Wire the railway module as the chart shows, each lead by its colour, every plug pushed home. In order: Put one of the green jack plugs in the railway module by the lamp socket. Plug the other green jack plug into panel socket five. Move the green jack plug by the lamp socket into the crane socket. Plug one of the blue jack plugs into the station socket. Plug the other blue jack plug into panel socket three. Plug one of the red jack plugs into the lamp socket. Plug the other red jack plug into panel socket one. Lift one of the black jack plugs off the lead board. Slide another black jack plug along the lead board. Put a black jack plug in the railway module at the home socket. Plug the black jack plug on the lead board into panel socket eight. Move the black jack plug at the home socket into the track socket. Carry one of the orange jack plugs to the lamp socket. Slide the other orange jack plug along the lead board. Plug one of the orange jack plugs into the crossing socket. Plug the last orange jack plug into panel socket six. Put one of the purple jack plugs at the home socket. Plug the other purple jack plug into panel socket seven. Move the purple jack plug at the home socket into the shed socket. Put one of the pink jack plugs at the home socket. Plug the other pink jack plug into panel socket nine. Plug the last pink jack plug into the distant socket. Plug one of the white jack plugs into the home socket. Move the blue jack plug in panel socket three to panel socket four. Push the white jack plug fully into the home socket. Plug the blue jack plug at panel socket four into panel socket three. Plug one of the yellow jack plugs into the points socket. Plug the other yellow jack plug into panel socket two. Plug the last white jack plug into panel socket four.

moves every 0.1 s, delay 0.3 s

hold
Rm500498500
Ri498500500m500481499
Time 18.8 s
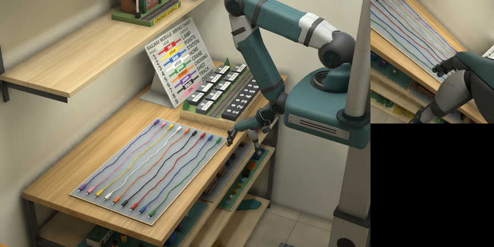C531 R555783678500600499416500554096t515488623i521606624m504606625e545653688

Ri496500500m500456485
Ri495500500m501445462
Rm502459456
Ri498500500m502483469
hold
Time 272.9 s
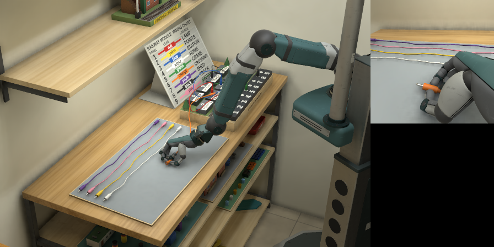C531 R486815698453568443422500563002t518533606i518557608m506544570e570702715

hold
R500495499t500503499i501497499m500499500
R500487499t500505498i501495497m500500498
R501479500t500506497m500500497
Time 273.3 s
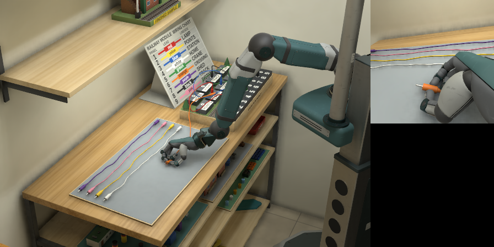C531 R486815698451564442424500564003t518533606i518557608m506544570e570703715

R503475502t500503499i500497499m500500497
R507464506500501500500t500502499i500498499m500500497
R510452510
R513446512500502500500
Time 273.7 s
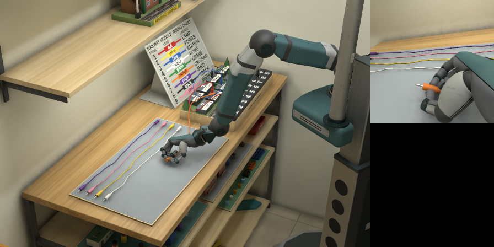C531 R487808698451564442424500565001t518534606i519557607m506544568e572696715

R515446512500502500500t501503499i501496498m500501498
R514446512500502500500
R514445512500502500500t500504498i501495497m500501498
R514445513500502500500t500505497i501495497
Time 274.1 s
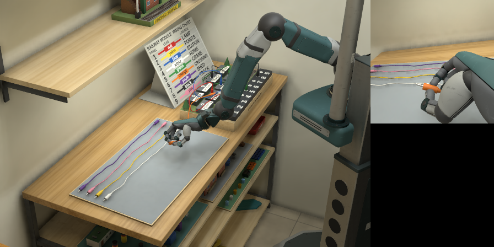C531 R492787703449564443425500567002t518534606i518557608m506544565e582678718

R514447515500503500500t500506497i501494497
R514448518500503499500
R513450520500504499500t501507497i501493497
R512452522500504500500
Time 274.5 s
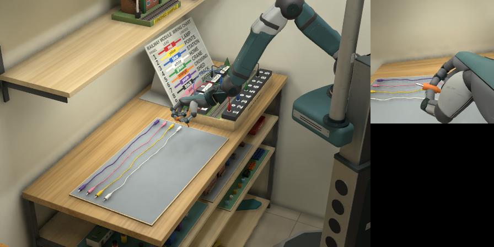C531 R498765708447564445428500569001t518535606i519557607m506545563e597661721

R512454524500505500500
R512455526500505500500
R512456528500505500500
R511456529500506500500
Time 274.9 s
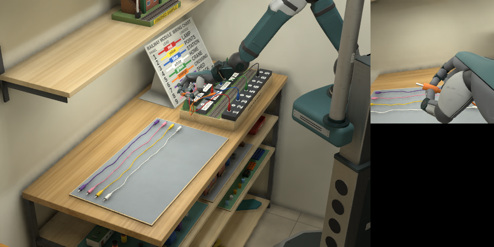C531 R502747716444564447431500573001t518535606i519556607m506545563e615650723

R511456529500506500500
R512456529501506500500t500506498i501494497m500500499
R512456529501506500500t500505498i501495497
R511456529500506499500i501496498
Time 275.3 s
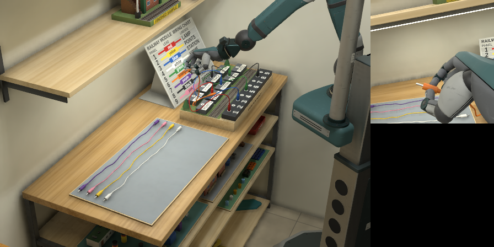C531 R507729728440564452438500578001t518535606i519556607m506545563e631644724

R511456528500506499500i501495498
R510456526500505500500
R509458523500505500500t501504499i501496498
R506463518500504500500t500503499i500497498m500500501
